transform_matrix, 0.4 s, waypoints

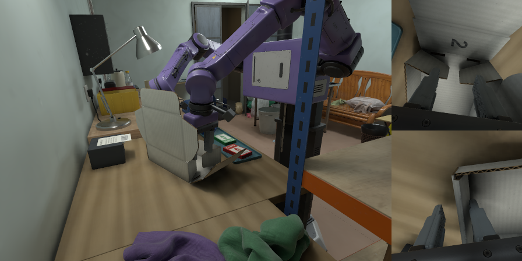R 604 -65 42, 4 -10 -99, -28 96 -11, 40. L 569 147 73, 3 -7 -100, 97 23 1, 54. Base. Camera 849 636 340, -45 -83 -33, -87 50 -6
right matrix: -0.960 -0.276 0.036 0.604 -0.279 0.955 -0.100 -0.065 -0.007 -0.106 -0.994 0.042; gripper: 0.040
left matrix: -0.231 0.973 0.028 0.569 0.970 0.233 -0.073 0.147 -0.078 0.011 -0.997 0.073; gripper: 0.054
base: 0.000 0.000 0.000

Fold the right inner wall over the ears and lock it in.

right matrix: -0.644 -0.666 0.378 0.622 -0.764 0.528 -0.371 -0.061 0.048 -0.527 -0.848 0.064; gripper: 0.085
left matrix: -0.230 0.973 0.011 0.569 0.971 0.230 -0.068 0.150 -0.069 -0.005 -0.998 0.061; gripper: 0.056
